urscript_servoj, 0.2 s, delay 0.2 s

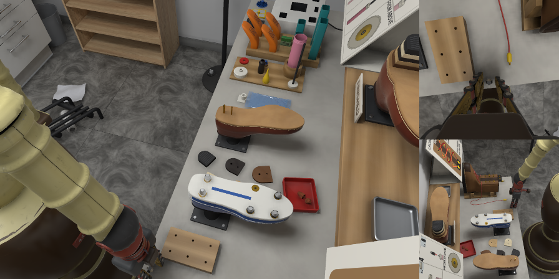R joints 0 -11 76 94 0 16 -1, 416 2 31, 7 0 -100, 2 -100 0, 30. Torso joints 256. Camera 634 -109 854, -23 54 -81, 92 39 -1
servoj([-0.0025, -0.1838, 1.3257, 1.6424, 0.0001, 0.2853, -0.0131])
rq_move(198)
set_torso([0.256])

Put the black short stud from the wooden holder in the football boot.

servoj([-0.0035, -0.1701, 1.3346, 1.6317, -0.0006, 0.2700, -0.0118])
